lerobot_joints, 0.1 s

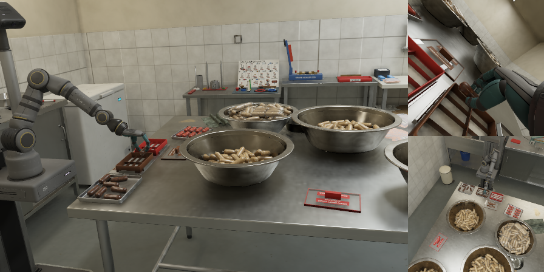R joints -78 29 -60 117 13 -2 18, 539 172 924, 30 1 -95, 95 3 30, 17, tips 13 23 104, 18 53 105, 3 53 105. Torso joints 493. Base. Camera 1177 -1162 1433, -25 92 -30, 97 25 -6
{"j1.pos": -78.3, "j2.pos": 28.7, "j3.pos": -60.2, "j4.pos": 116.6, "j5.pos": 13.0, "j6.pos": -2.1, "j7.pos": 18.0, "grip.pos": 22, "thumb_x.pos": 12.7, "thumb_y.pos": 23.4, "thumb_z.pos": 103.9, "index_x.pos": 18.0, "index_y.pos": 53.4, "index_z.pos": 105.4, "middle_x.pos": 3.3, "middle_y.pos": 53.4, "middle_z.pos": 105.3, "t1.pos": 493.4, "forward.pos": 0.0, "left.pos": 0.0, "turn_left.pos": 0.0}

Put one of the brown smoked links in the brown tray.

{"j1.pos": -76.1, "j2.pos": 29.3, "j3.pos": -58.1, "j4.pos": 116.2, "j5.pos": 13.0, "j6.pos": -2.8, "j7.pos": 18.2, "grip.pos": 3, "thumb_x.pos": 12.9, "thumb_y.pos": 29.6, "thumb_z.pos": 102.3, "index_x.pos": 17.8, "index_y.pos": 49.6, "index_z.pos": 104.5, "middle_x.pos": 3.4, "middle_y.pos": 51.0, "middle_z.pos": 104.5, "t1.pos": 493.4, "forward.pos": 0.0, "left.pos": 0.1, "turn_left.pos": 0.0}
